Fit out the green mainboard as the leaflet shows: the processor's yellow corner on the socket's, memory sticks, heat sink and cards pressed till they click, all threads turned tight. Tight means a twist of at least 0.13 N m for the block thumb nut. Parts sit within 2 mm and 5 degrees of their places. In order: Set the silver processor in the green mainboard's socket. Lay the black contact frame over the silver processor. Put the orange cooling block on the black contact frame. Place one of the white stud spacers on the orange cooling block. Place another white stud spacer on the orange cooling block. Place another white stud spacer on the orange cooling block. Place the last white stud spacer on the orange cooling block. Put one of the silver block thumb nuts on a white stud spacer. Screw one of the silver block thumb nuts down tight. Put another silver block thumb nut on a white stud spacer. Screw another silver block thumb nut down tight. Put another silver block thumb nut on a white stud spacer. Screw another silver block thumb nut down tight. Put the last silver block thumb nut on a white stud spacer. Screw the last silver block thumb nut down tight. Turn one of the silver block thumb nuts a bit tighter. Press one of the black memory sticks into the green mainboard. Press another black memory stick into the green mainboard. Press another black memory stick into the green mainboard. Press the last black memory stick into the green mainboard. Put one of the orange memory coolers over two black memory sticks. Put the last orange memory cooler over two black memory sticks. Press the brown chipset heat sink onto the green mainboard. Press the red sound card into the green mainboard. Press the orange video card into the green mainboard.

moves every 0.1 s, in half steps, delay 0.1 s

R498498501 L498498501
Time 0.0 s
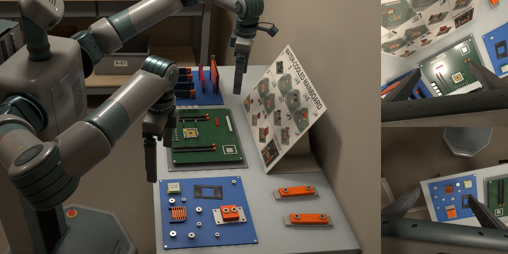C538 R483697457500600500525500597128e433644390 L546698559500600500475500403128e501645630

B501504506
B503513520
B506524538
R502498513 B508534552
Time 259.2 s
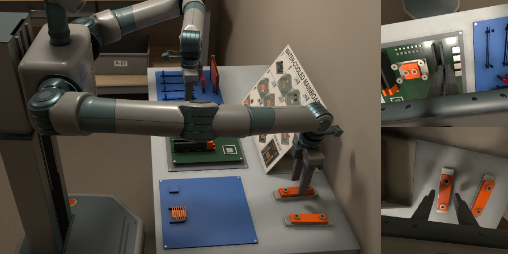C538 R590747487500600500514500401050e506669468 L503739580500600501491499600005e500669664

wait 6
L498498501
hold
hold
L498502501
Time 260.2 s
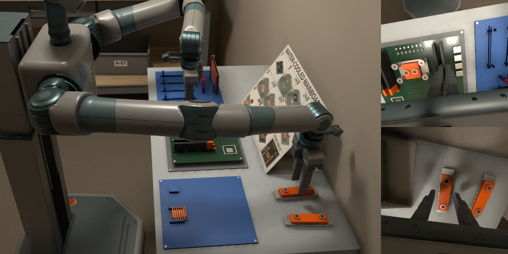C538 R590747487500600500514500401050e506669468 L503739580500600500491500600005e500669664

L498506501
L496510502
L498510501
L498510501
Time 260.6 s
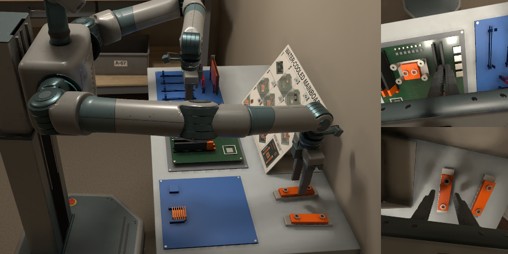C538 R590747487500600500514500401050e506669468 L503740580500600500491500600005e500670664

L498512501
L497512499
L497512499
L498508501
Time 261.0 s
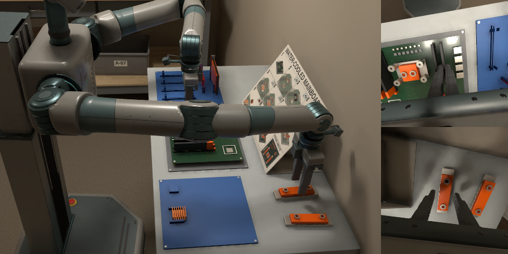C538 R590747487500600500514500401050e506669468 L503743580500600500491500600006e500672664

hold
hold
L498508501501500497500
L498518501
L498526501
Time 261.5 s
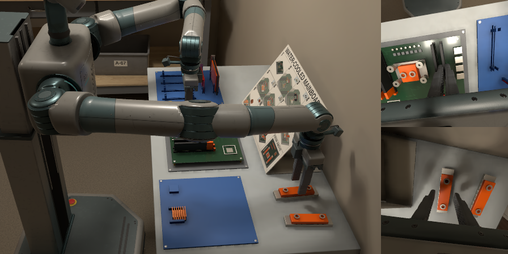C538 R590747487500600500514500401050e506669468 L503744580500600500491500600005e501672664

L498532501
L498534501
hold
hold
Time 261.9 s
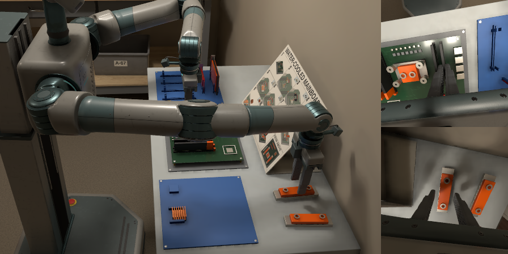C538 R589747487500600500514500401050e507670468 L503744580501600500491500600005e501673664

R498510501 L499514503
R498522501 L499500503
R496530500500498500500 L499496503
R496530500 L498496501501500502510
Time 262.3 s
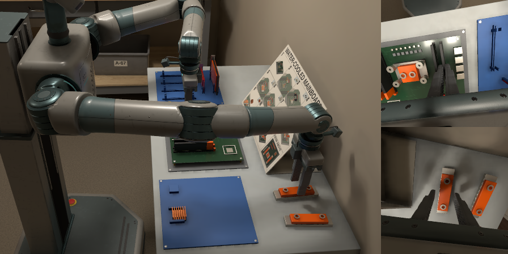C538 R589749487500600500514500401050e507671468 L503744580501600500491500600005e501673664

R496528500 L498496501501500502507
R496526500
R495520498
hold
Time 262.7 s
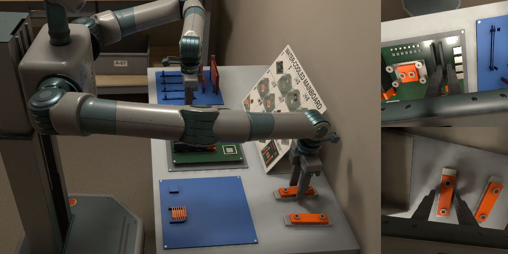C538 R589754488500600500515500401050e507673467 L503744580500600500491500600012e501673664

hold
R496498502500500500478
hold
hold
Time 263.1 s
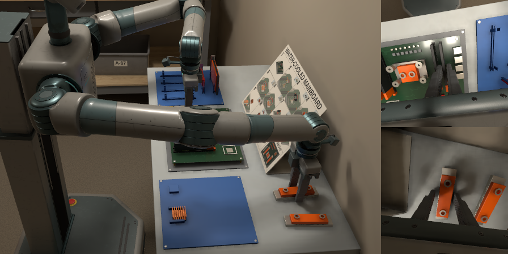C538 R589756487500600500514500401050e507674467 L503744580500600500491499600012e501672664

R497498499
hold
hold
R497498499500500500490
hold
hold
R496498500
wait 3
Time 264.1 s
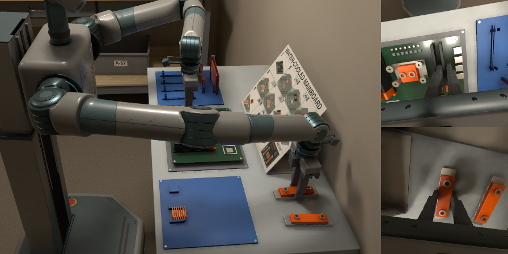C538 R589756487500600500514500401034e507674467 L503744580500600501491499600012e501672664

hold
hold
R496498497
hold
hold
R496498500
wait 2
R496472500 L498472501
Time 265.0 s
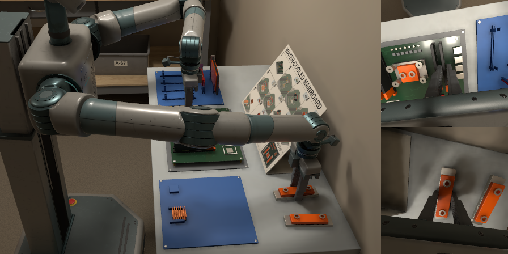C538 R589756487500600500514500401034e507674467 L503744580500600500491499600012e501672664

R496442500 L498444505499496498500
R497408499 L505420527499480498500e476450528
R494390501 L509418558500458500517
R489382505 L521442599500430500500
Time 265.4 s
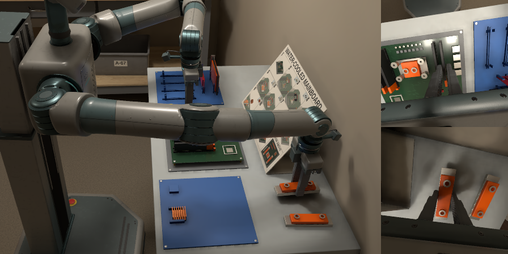C538 R589748487500600500514500401034e506670467 L504736581500600500487500599012e499668666

R479386513 L530472630500408500500
R455408527 L533496640500400500500
R427434542500502500500 L530502635500404500500e420514599
R399460553 L528504631500406500500e419512588
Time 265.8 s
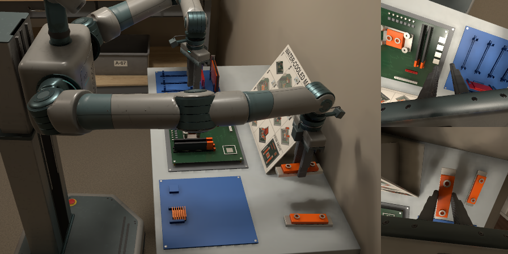C538 R586729489500600500514500401034e503659465 L509729601500600500442500581029e487665683

R379478561e455438442 L530502635502402499500e419512579
R365488570501502502500e457444450 L531504641503398501500e420518572
R358494579e460450462 L532506643503398501500e424520563
R355496580501504502500e466454472 L527516623502412499500e438522550
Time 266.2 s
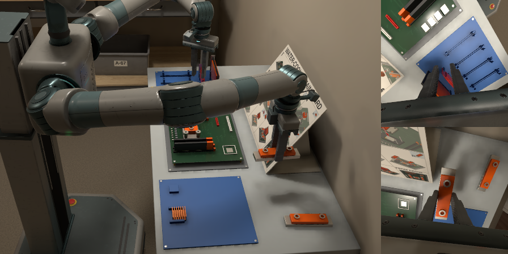C538 R568724499501600500513500401034e495647454 L515730625500600500406500535029e472667698

R353496581e470458484 L517532583502442499500e462522531
R354496579e475458495 L509536540502470499500
R354496579502502504500e480460505
R354498579502502504500e484458517 L500508500
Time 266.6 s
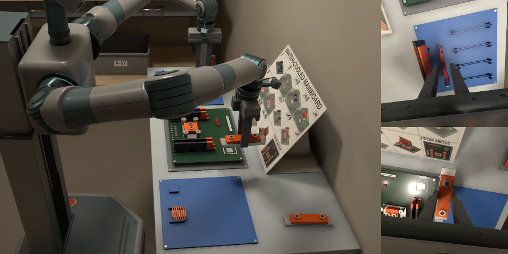C538 R543724514502600499512499401034e488638450 L518735642499600500400499494029e463671706

R355498580
R364512576501502502500 L497498499
R386542562
R417568544501502502500
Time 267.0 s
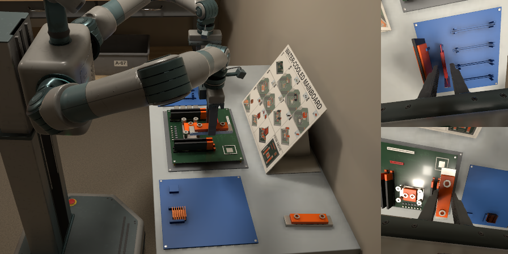C538 R518724528501600500511500401034e485630454 L519736642500600500400500492029e463671706

R454574523
R479560508
hold
R495512498
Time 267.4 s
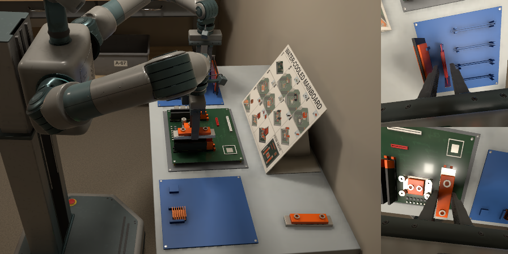C538 R508736534500600500510500400034e489632459 L519736642500600500400500492029e463671706

R497500499500500500500
R497498499
hold
hold
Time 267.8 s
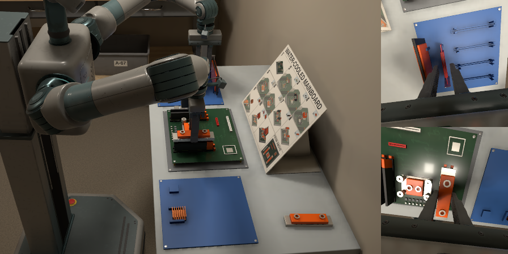C538 R507737534500600500510500400034e490633459 L519736642500600500400500493029e463671706

hold
R500498496e499498503 L497498495
hold
hold
hold
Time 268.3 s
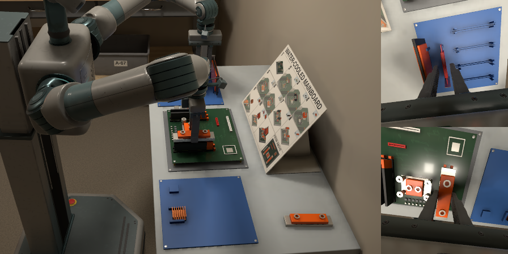C538 R508738533500600500510500400034e490633459 L519736642500600500400500493029e463671706

hold
R499500498
R499504498
R499508498
R498510496
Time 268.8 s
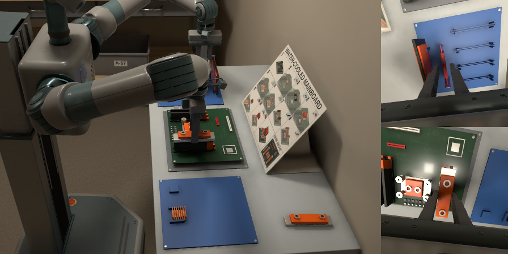C538 R508738533500600500510500400034e490633459 L519736642500600500400500493029e463671706

R496510497
R496508497
R497508499
R499508498
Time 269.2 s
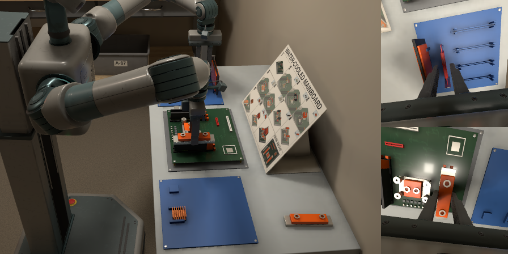C538 R508740533500600500510500400034e491634459 L519736642500600500400500493029e463671706

R499508498
R499508498
R499506498
hold
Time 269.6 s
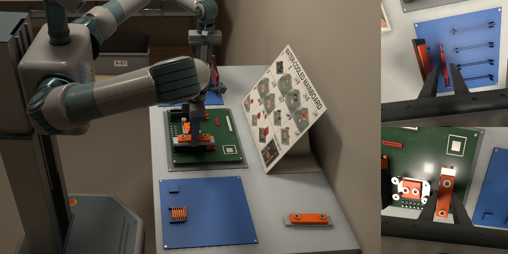C538 R508742533500600500510500400034e491635460 L519736642500600500400500493029e463671706

hold
R499498498
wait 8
R499498498500500500510
R499498498500500500508
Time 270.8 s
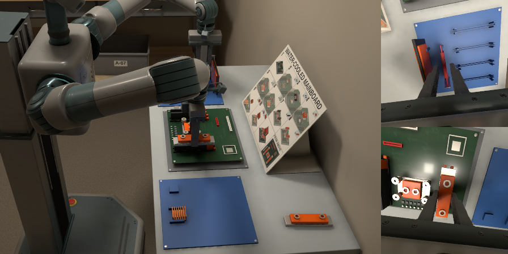C538 R508742533500600500510500400034e491635460 L519736642500600500400500493029e463671706

hold
hold
R496486497501500497500
R497462499502500495500
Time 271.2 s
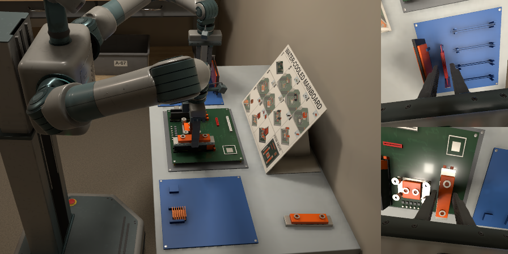C538 R508742533500600500510500400042e491635460 L519736642500600500400500493029e463671706

R501432497501500493500
R504406496500500491500
R523404479502502490508
R553422455502502490500
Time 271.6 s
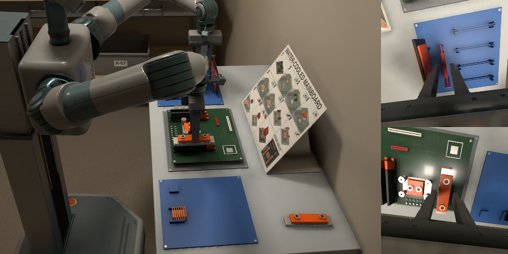C538 R509732533504600500510500400042e487630458 L519736642500600500400500493029e463671706

R584456426502504490500e474506444
R608492407500504491500e486528442
R620516397499504489500e494542445
R624528395501504488500e502552450
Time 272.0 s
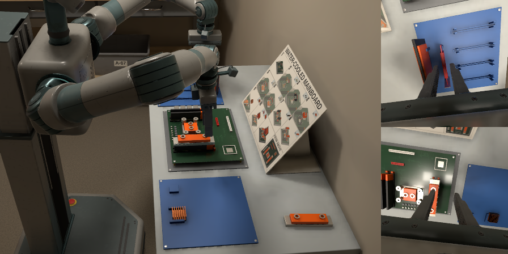C538 R521723523510600501508500400050e482629448 L519736642500600500400500493029e463671706

R624532395501506488500
R624530395501506488500
R624532395499506489500
R626530394498504487500
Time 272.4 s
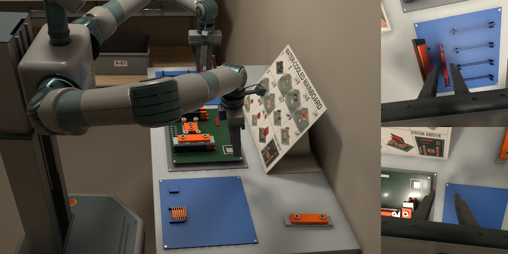C538 R543728505515599502505501400050e482638439 L519736642500600500400500493029e463672706

R623532393499504489500e519552488
R619532390e525554496
R617532389e532558506
R616530388e539564516
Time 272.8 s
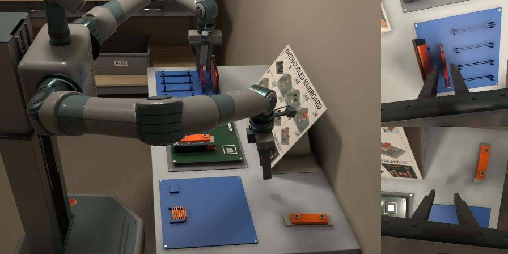C538 R565733486520598501502501400050e484647436 L519736642500600500400500493029e463672706

R615532390e546570528
R609534393e550570542
R589538415e549570544
R559546443
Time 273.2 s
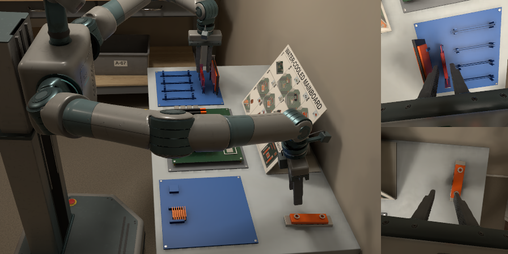C538 R585739467520598501502501400050e491658440 L519736642500600500400500493029e463671706

R529542474
hold
R502508499
hold
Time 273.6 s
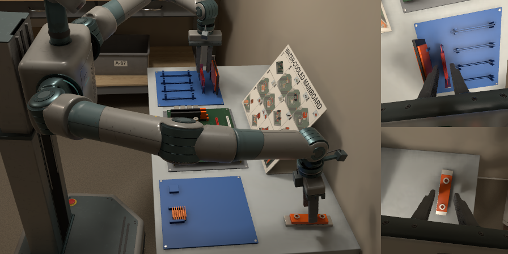C538 R593746459520598501502501400050e496666443 L519736642500600500400500493029e463671706

hold
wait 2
R498498501
hold
R496498502
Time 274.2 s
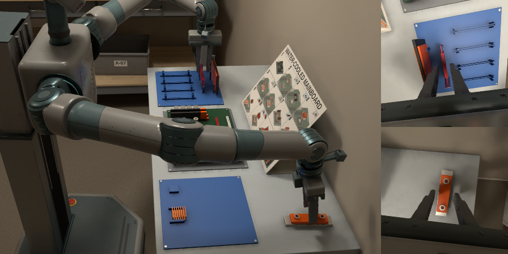C538 R593746459521598501502500400050e496666443 L519736642500600500400500493029e463671706

R496498502
hold
hold
R497508499
R497520499
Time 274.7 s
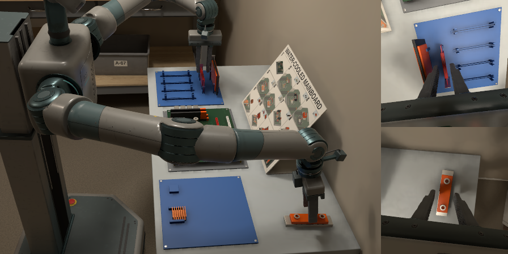C538 R593746459521598501502500400050e496666443 L519736642500600500400500493029e463671706

R497530499
R497532499
R497532499
R497528499
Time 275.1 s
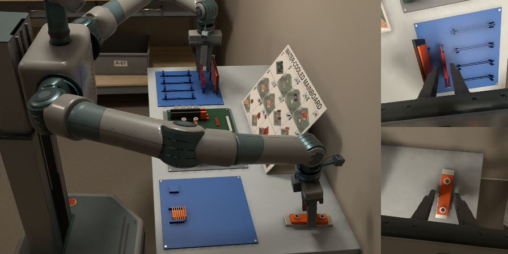C538 R593752459521598501502500400050e496669443 L519736642500600500400500493029e463671706

R497520499
hold
hold
R498496501500500500478
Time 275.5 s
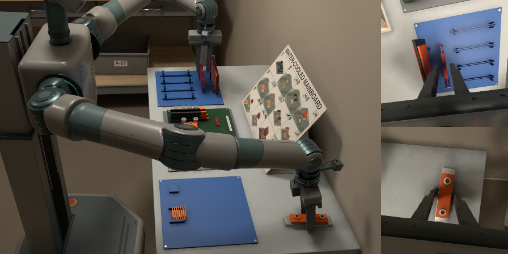C538 R593755459521598501502500400050e496671443 L519736642500600500400500493029e463671706

hold
R497498499
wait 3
R497498499500500500490
R497494499
R497472499
